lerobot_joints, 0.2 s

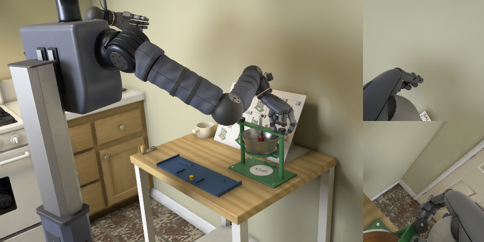R joints 26 51 -24 91 19 -107 99, 494 -512 208, 0 0 -100, -3 -100 0, 35, tips 16 22 124, 24 72 125, 6 72 125, -10 40 66, -22 39 59. L joints 56 38 -27 139 32 -91 133, 516 115 610, 59 -79 -19, -77 -62 16, 96, tips 15 12 123, 21 -106 124, 4 -106 125, -13 -107 122, -28 -104 102. Torso joints 917. Base. Camera -670 -989 693, 74 59 -33, 60 -80 -8
{"right_j1.pos": 26.3, "right_j2.pos": 51.1, "right_j3.pos": -24.2, "right_j4.pos": 91.2, "right_j5.pos": 18.8, "right_j6.pos": -106.6, "right_j7.pos": 99.4, "right_grip.pos": 36, "right_thumb_x.pos": 15.8, "right_thumb_y.pos": 22.1, "right_thumb_z.pos": 124.2, "right_index_x.pos": 24.1, "right_index_y.pos": 72.2, "right_index_z.pos": 125.3, "right_middle_x.pos": 5.8, "right_middle_y.pos": 71.5, "right_middle_z.pos": 125.0, "right_ring_x.pos": -9.8, "right_ring_y.pos": 39.9, "right_ring_z.pos": 65.7, "right_little_x.pos": -21.8, "right_little_y.pos": 39.4, "right_little_z.pos": 59.0, "left_j1.pos": 56.3, "left_j2.pos": 37.5, "left_j3.pos": -27.4, "left_j4.pos": 138.6, "left_j5.pos": 32.1, "left_j6.pos": -90.6, "left_j7.pos": 133.4, "left_grip.pos": 100, "left_thumb_x.pos": 15.0, "left_thumb_y.pos": 12.0, "left_thumb_z.pos": 123.1, "left_index_x.pos": 21.1, "left_index_y.pos": -105.7, "left_index_z.pos": 124.2, "left_middle_x.pos": 4.0, "left_middle_y.pos": -106.2, "left_middle_z.pos": 125.3, "left_ring_x.pos": -12.6, "left_ring_y.pos": -106.9, "left_ring_z.pos": 121.5, "left_little_x.pos": -28.2, "left_little_y.pos": -104.4, "left_little_z.pos": 102.2, "t1.pos": 917.2, "forward.pos": 0.0, "left.pos": 0.0, "turn_left.pos": 0.0}

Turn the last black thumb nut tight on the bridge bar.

{"right_j1.pos": 27.2, "right_j2.pos": 52.1, "right_j3.pos": -23.8, "right_j4.pos": 93.1, "right_j5.pos": 19.8, "right_j6.pos": -108.8, "right_j7.pos": 99.1, "right_grip.pos": 25, "right_thumb_x.pos": 15.7, "right_thumb_y.pos": 30.7, "right_thumb_z.pos": 122.7, "right_index_x.pos": 23.0, "right_index_y.pos": 67.6, "right_index_z.pos": 124.3, "right_middle_x.pos": 5.8, "right_middle_y.pos": 67.5, "right_middle_z.pos": 124.0, "right_ring_x.pos": -9.8, "right_ring_y.pos": 40.4, "right_ring_z.pos": 63.2, "right_little_x.pos": -20.7, "right_little_y.pos": 39.4, "right_little_z.pos": 57.0, "left_j1.pos": 56.3, "left_j2.pos": 37.5, "left_j3.pos": -27.3, "left_j4.pos": 138.6, "left_j5.pos": 32.1, "left_j6.pos": -90.6, "left_j7.pos": 133.4, "left_grip.pos": 100, "left_thumb_x.pos": 15.0, "left_thumb_y.pos": 12.0, "left_thumb_z.pos": 123.1, "left_index_x.pos": 21.1, "left_index_y.pos": -105.6, "left_index_z.pos": 124.2, "left_middle_x.pos": 4.0, "left_middle_y.pos": -106.2, "left_middle_z.pos": 125.3, "left_ring_x.pos": -12.6, "left_ring_y.pos": -106.9, "left_ring_z.pos": 121.5, "left_little_x.pos": -28.2, "left_little_y.pos": -104.4, "left_little_z.pos": 102.2, "t1.pos": 917.3, "forward.pos": 0.0, "left.pos": 0.0, "turn_left.pos": 0.0}
